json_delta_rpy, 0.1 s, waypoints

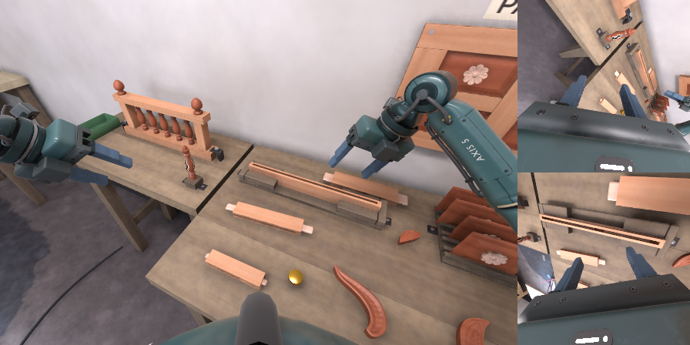R 513 -214 159, 17 33 -93, -6 -94 -34, 78. L 447 288 207, 43 -43 -79, 13 -84 53, 62. Base. Head 0 42. Camera 113 0 503, 74 0 -67, 0 -100 0

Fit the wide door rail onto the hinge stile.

{"right": {"position": {"x": 12.3, "y": -10.0, "z": 4.1}, "rotation": {"roll": -4.4, "pitch": 11.3, "yaw": -33.1}}, "left": {"position": {"x": 0.1, "y": -0.1, "z": -0.3}, "rotation": {"roll": 0.4, "pitch": -0.3, "yaw": -0.3}}, "base": {"forward": -0.2, "left": 0.0, "turn_left": 0.0}, "head": {"pan": 0.0, "tilt": -0.2}}
